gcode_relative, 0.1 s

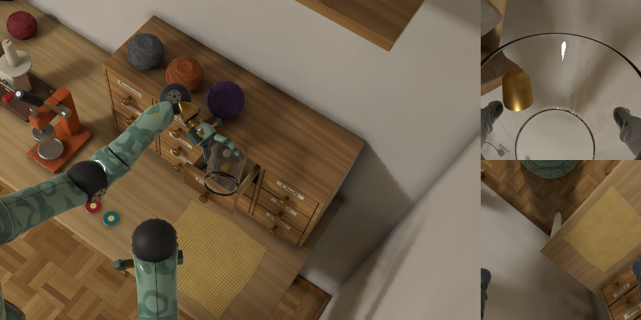R 353 59 421, 0 0 -100, 0 100 0, 83, tips 0 -50 96, 0 49 97. L 522 303 341, 51 -80 -31, 48 -4 88, 68, tips 0 39 97, 0 -41 97. Camera 355 -226 1361, 17 45 -87, 98 -19 9

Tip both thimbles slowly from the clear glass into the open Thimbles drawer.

T2 G91 G1 X0.3 Y0.4 Z0.3 A-0.8 B0.4 C0.0 S53.9
